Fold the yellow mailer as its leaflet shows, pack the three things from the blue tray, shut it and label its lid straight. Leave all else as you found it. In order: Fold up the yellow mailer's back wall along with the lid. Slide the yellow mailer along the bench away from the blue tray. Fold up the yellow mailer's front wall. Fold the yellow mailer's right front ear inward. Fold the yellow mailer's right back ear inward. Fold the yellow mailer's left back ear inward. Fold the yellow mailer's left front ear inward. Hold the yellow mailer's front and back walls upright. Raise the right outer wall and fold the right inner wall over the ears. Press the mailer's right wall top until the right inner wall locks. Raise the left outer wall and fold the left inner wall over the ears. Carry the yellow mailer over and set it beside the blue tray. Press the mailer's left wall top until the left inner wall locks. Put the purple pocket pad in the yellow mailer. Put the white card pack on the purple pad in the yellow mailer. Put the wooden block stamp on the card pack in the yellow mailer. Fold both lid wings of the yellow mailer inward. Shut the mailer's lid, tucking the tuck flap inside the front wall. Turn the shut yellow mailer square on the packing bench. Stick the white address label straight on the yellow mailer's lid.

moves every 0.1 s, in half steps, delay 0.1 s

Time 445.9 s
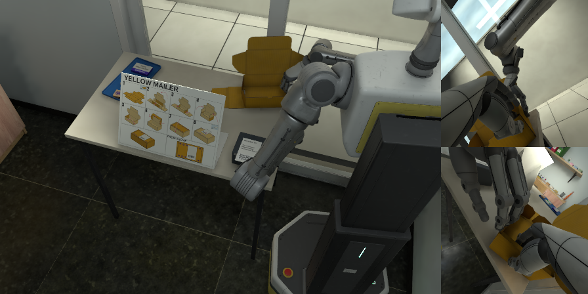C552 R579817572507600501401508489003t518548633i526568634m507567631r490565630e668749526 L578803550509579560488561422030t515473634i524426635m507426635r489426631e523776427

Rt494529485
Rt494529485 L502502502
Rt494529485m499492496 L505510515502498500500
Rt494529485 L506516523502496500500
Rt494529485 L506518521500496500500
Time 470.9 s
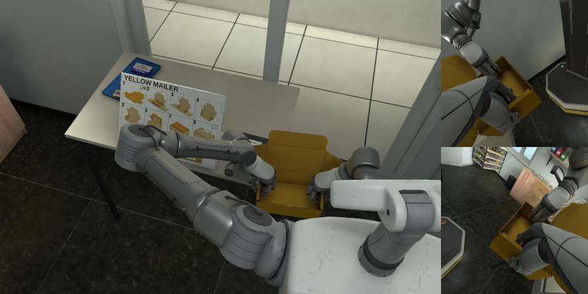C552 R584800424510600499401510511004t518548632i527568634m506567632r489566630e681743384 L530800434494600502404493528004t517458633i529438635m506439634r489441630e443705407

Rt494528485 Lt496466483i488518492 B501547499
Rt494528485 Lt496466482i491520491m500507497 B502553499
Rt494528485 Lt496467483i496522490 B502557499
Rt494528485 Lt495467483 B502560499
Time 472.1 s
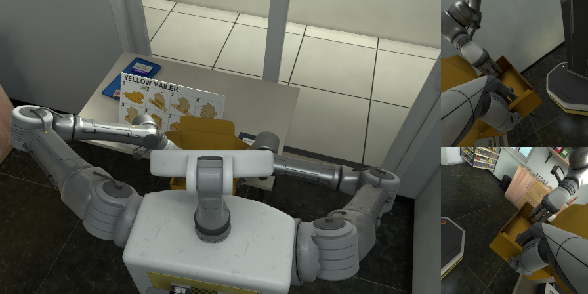C552 R505801441510599499401510512004t518548632i526569635m506567632r489566630e599743400 L452801452494600502404494528004t517458633i527438635m507439634r489441630e362705426

Rt494528485 Lt494466482i495521490 B502561499
Rt494528485 Lt494467483i496522490 B501558499
Rt494528485 Lt494467483 B501553500
Rt494528485i497482493 Lt494466483i494521491 B501548500
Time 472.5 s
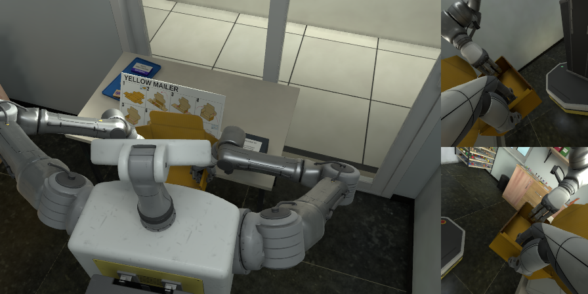C552 R483801446510599499401510512004t518548632i526569635m506567632r489566630e580743404 L430801457494600502404494529004t517458633i527438635m507439634r489441630e343705430

Rt494528485 Lt494467482i495521490 B502543500
Rt494528485 Lt494467482 B501537499
Rt494528485 Lt494467482 B501530499
Rt494528485 Lt494466483i492520491 B501523500
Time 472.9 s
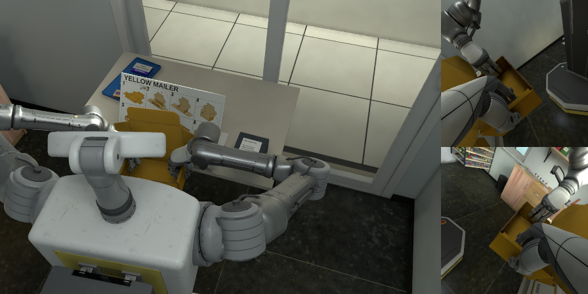C552 R463801450510599499401510512004t518548632i526569634m506567632r489566630e559743409 L410801461494600502404494528004t517459633i530439635m507439634r489441630e322705435

Rt494528485 Lt494466483 B501516500
Rt494528485 Lt494466482i494521490 B500509500
Rt494528485 Lt494467483i498522490 B500504499
Rt494528485 Lt494467483 B499503498
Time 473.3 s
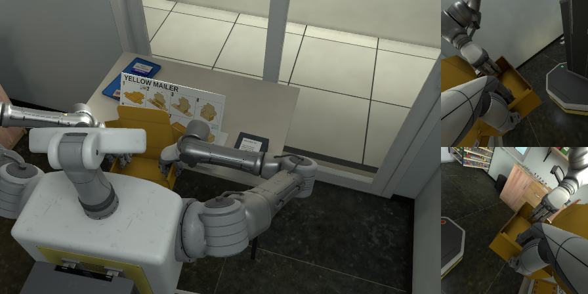C552 R458801452510599499401510513004t518548632i526568634m506567632r489566630e555743410 L404801463494600502404494529004t517458633i525438635m507439634r489441630e318705436

Rt494528485 Lt493467483i491520491 B499506496
Rt494528485 Lt494466483 B499511493
Rt494528485 Lt494466483i494522490 B498515491
Rt494528485 Lt493467483i501523490 B498518488
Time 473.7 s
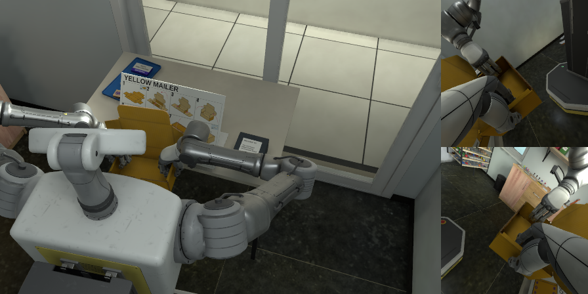C552 R457800451510599499401510514004t518548632i526568634m506567632r489566630e553743409 L404800463494600502405493530003t517458633i520438635m507439634r489441630e316705438

Rt494528485 Lt493467482 B498522486
Rt494528485 Lt493467483i497522490 B497526484
Rt494528485 Lt493467483 B496529482
Rt494528485 Lt493467482 B496533479
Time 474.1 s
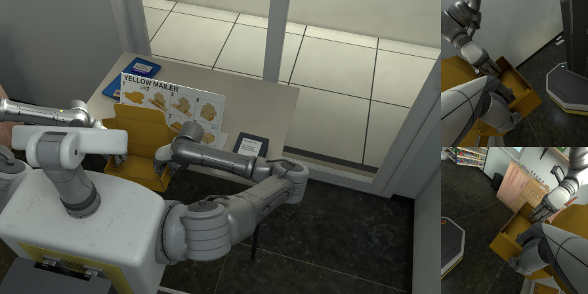C552 R452801452510599498402510518004t518548632i526568634m506567632r489566630e546743405 L399800465494600502406494534004t517458633i523438635m507439634r489441630e311705443

Rt494528485 Lt493467482i504523489 B496536477
Rt494528485 Lt493467483 B496540475
Rt494528485 Lt493467483 B496543473
Rt494528485 Lt493467482i501523489 B495546471
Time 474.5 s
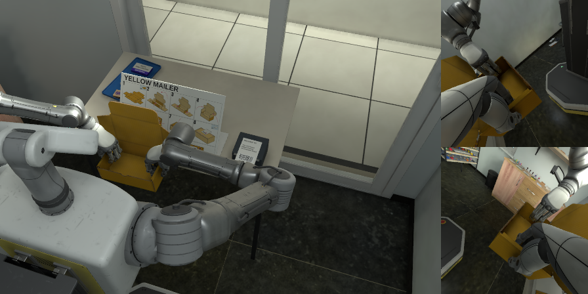C552 R444800452510599498404510524004t518548632i526568634m506567632r489566630e535743399 L393800469494600502409494540003t517458633i520438635m506439634r489441630e303705453

Rt494528485 Lt493467482 B495548470
Rt494528485 Lt493467483i500522490 B495551468
Rt494528485 Lt493467482i497521490 B495554466
Rt494528485 Lt493467483i499522490 B494557464
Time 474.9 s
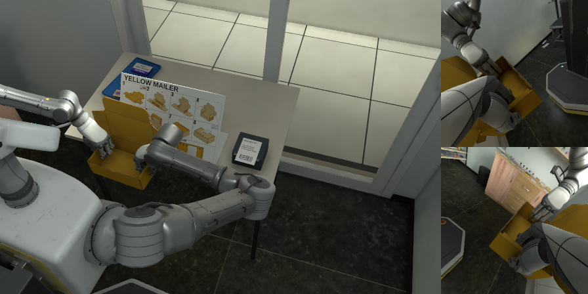C552 R434800453510599497406510533004t518548632i526568634m506567632r489566630e520743392 L384800475494600503413494548003t517458633i522438635m507439634r489441630e294705467

Rt494528485 Lt493467483i502524489 B494559462
Rt494528485 Lt493467483i501523489 B494561461
Rt494528485 Lt493467483i498521490 B494564460
Rt494528485 Lt493466483i496519491 B494566459
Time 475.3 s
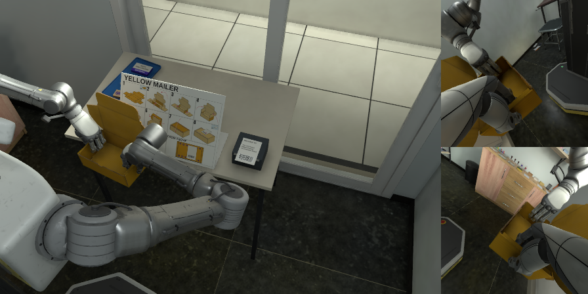C552 R420801456509599496411510545004t518548632i526568634m506567632r489566630e495743384 L374800484495600504419494559003t517458633i526438635m507439634r489441630e282705491

Rt494528485 Lt493466482 B494567458
Rt494528485 Lt493466482 B494568457
Rt494528485 Lt493467483 B494569456
Rt494528485 Lt493467483i496520491 B494571456
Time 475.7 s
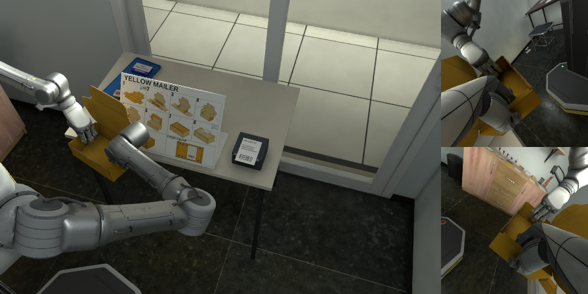C552 R407801461509599494418510556004t518548632i526568634m506567632r489566630e471743380 L364800495495600504428494569004t517458633i526438635m507439634r489441630e274705514

Rt494528485 Lt493467483 B494571455
Rt494528485 Lt493467483i495520491 B494572454
Rt494528485 Lt493466483i494519492 B493572454
Rt494528485 Lt493466482i494519491 B493573454
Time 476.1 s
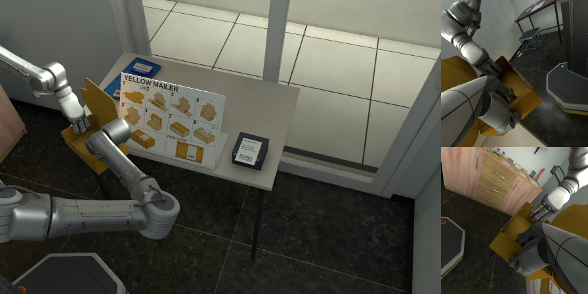C552 R395801467508599493425510565004t518548632i526568634m506567632r489566630e453743379 L357800506496600505436494577004t517458633i528438635m507439634r489441630e270705532

Rt494528485r500496499 Lt493467483i494520491 B494573454
Rt494528485 Lt493467483 B494573454
Rt494528485 Lt493467483 B493573455
Rt494528485 Lt493467483i496522490 B493572455
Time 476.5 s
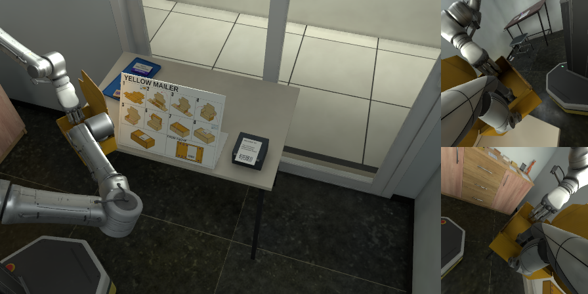C552 R383800476507599492435510575004t518548632i526568634m506567632r489566630e427743381 L350800520497600505448494585004t517458633i525438635m507439634r489441630e267705558

Rt494528485r500495498 Lt493467483r501503499 B494571455
Rt494528485 Lt493467483 B494570456
Rt494528485 Lt493467483 B494569457
Rt494528485 Lt493467483 B494567458
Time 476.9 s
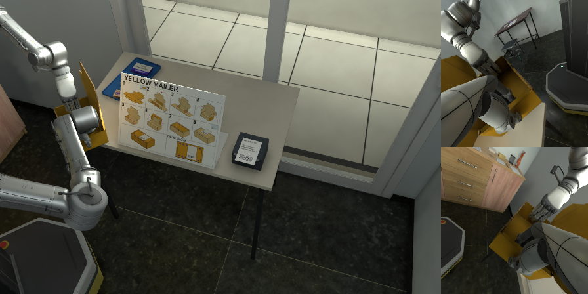C552 R371800487506599492445510583004t518548632i526568634m506567632r489566630e403743386 L345800534497600506460494591004t517458633i524438635m507439634r489441630e268705583

Rt494528485m500492497 Lt493467483 B494566458
Rt494528485 Lt493467483 B494565459
Rt494528485 Lt493467483 B494562461
Rt494528485 Lt493467483 B494560462
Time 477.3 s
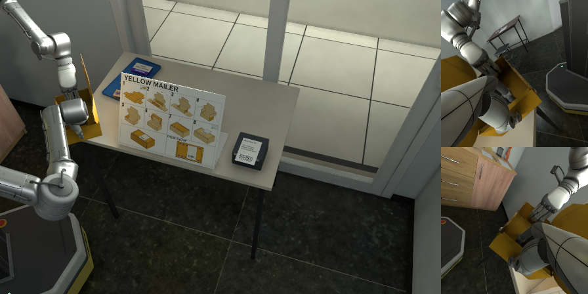C552 R362801498505599491456510589004t518548632i526568634m506568632r489566630e381743394 L342801548498600506472494596004t517458633i524438635m507439634r489441630e272705606

Rt494528485 Lt493467483 B494558464
Rt494528485 Lt493467483 B495555465
Rt494528485 Lt493467483 B495553467
Rt494528485 Lt493467483 B495550468
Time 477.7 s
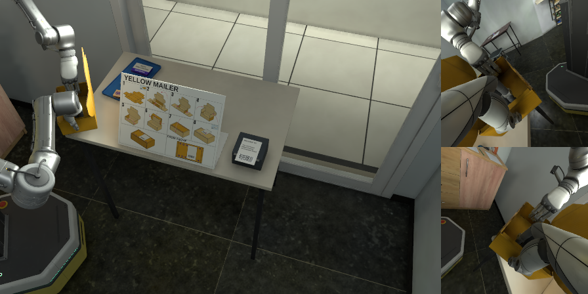C552 R356800508504599490466510594004t518548632i526568634m506568632r489566630e362743403 L341801561499600506482494598004t517458633i524438635m507439634r489441630e278705626

Rt494528485 Lt493467483 B495547470
Rt494528485 Lt493467483 B496544472
Rt494528485 Lt493467483 B496541474
Rt494528485 Lt493467483 B496538476
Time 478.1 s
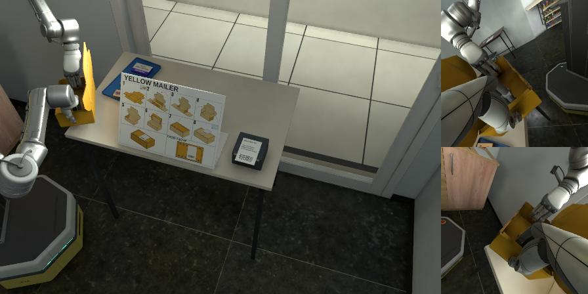C552 R351800517503599490475510596004t518548632i526568634m506568632r489566630e348743412 L341801571499600506491494599004t517458633i524438635m507439634r489441630e285705642

Rt494528485 Lt493467483 B496535478
Rt494528485 Lt493467483 B496531480
Rt494528485 Lt493467483 B497527483
Rt494528485 Lt493467483 B497524485
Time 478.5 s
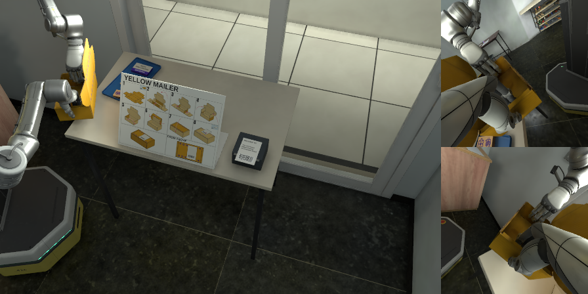C552 R348801525502599490482510598004t518548632i526568634m506568632r489566630e336743421 L342801579500600506499494600004t517458633i524438635m507439634r489441630e291705655

Rt494528485 Lt493467483 B497521487
Rt494528485 Lt493467483 B498517489
Rt494528485 Lt493467483 B499512492
Rt494528485 Lt493467483 B499509495
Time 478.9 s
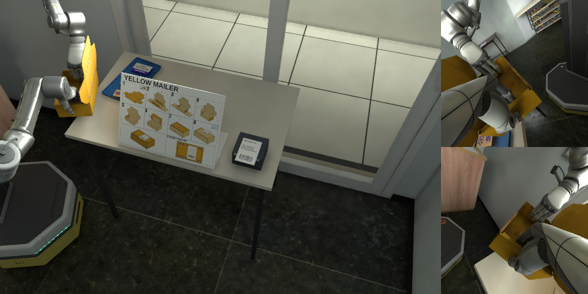C552 R347801529502599490486510598004t518548632i526568634m506568632r489566630e332743424 L343801583500600506502494600004t517458633i524438635m507439634r489441630e294705659

Rt494528485 Lt493467483 B499505497
Rt494528485 Lt493467483
Rt494528485 Lt493467483 B500501499
Rt494528485 Lt493467483
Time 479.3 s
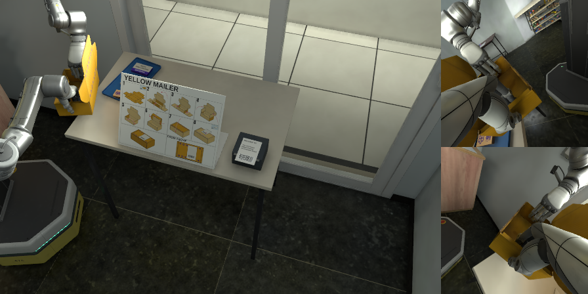C552 R346801530502599490487510599004t518548632i526568634m506568632r489566630e331743425 L343801584500600506503494600004t517458633i524438635m507439634r489441630e295705661

Rt494528485 Lt493467483 B500502499
Rt494528485 Lt493467483 B500504498
Rt494528485 Lt493467483 B499505497
Rt494528485 Lt493467483 B499505496
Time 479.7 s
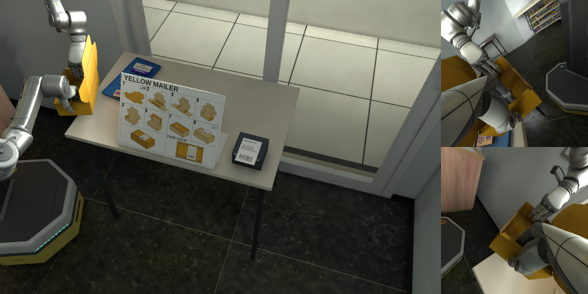C552 R346801530502599490487510599004t518548632i526568634m506568632r489566630e331743426 L343800584500600506504494600004t517458633i524438635m507439634r489441630e295705662

Rt494528485r500496499 Lt493467483 B499506496
Rt494528485 Lt493467483 B499507496
Rt494528485 Lt493467483 B499508496
Rt494528485 Lt493467483 B499508495
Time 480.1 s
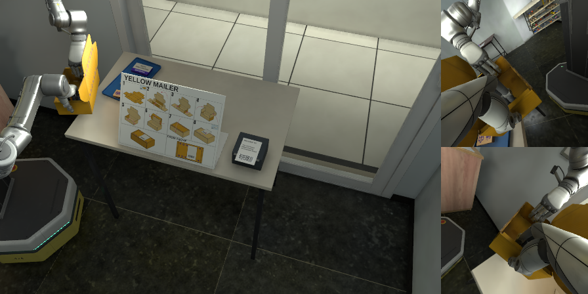C552 R346801531501599490488510599004t518548632i526568634m506568632r489566630e329743427 L343800586500600506505494600004t517458633i524438635m507439634r489441630e296705664

Rt494528485 Lt493467483 B499509494
Rt494528485 Lt493467483 B499509494
Rt494528485 Lt493467483 B499509494
Rt494528485 Lt493467483 B499510494
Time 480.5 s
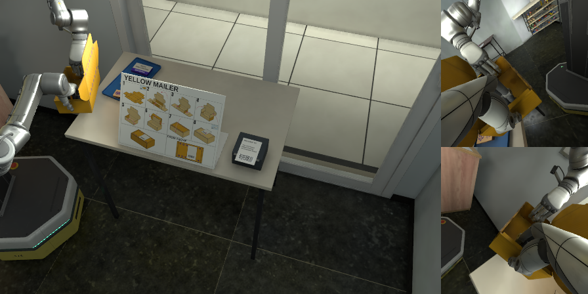C552 R345801533501599490490510599004t518548632i526568634m506568632r489566630e327743429 L344801588500600506506494600004t517458633i524438635m507439634r489441630e298705666

Rt494528485 Lt493467483 B499511493
Rt494528485 Lt493467483 B499511493
Rt494528485 Lt493467483 B498511493
Rt494528485 Lt493467483 B498511493
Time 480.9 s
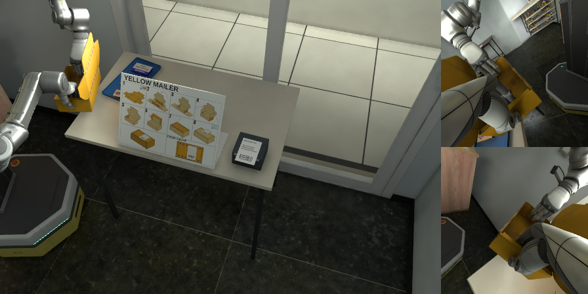C552 R345801536501599490492510599004t518548632i526568634m506568632r489566630e323743433 L344801590500600506509494599004t517458633i524438635m507439634r489441630e301705670

Rt494528485 Lt493467483 B499510493
Rt494528485 Lt493467483 B499510494
Rt494528485 Lt493467483 B499510494
Rt494528485 Lt493467483 B499511493
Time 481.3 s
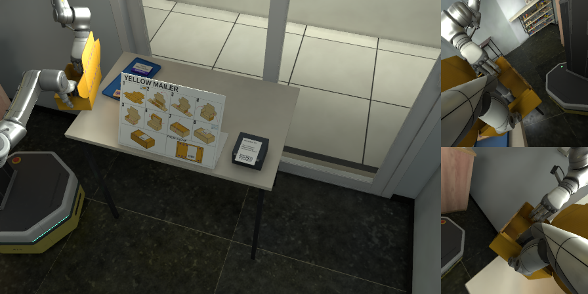C552 R344801538501599490494510599004t518548632i526568634m506568632r489566630e321743435 L345801592500600506511494599004t517458633i524438635m507439634r489441630e303705673

Rt494528485 Lt493467483 B499510493
Rt494528485 Lt493467483 B498509494
Rt494528485 Lt493467483 B498509495
Rt494528485 Lt493467483 B499509495
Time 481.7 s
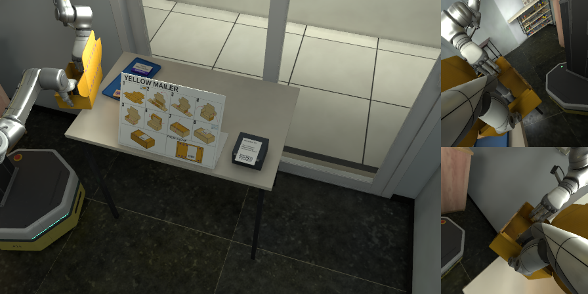C552 R344801540501599490496510599004t518548632i526568634m506568632r489566630e319743437 L345801594500600506512494599004t517458633i524438635m507439634r489441630e305705675

Rt494528485 Lt493467483 B499508495
Rt494528485 Lt493467483 B499507496
Rt494528485 Lt493467483 B499506496
Rt494528485 Lt493467483 B500505496
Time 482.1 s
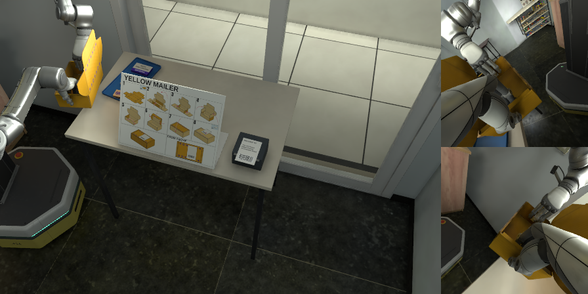C552 R343801541501599490497510599004t518548632i526568634m506568632r489566630e317743439 L346801596501600506514494599004t517458633i524438635m507439634r489441630e306705677

Rt494528485 Lt493467483 B500504497
Rt494528485 Lt493467483 B500504498
Rt494528485 Lt493467483
Rt494528485m500491496 Lt493467483 B500502499
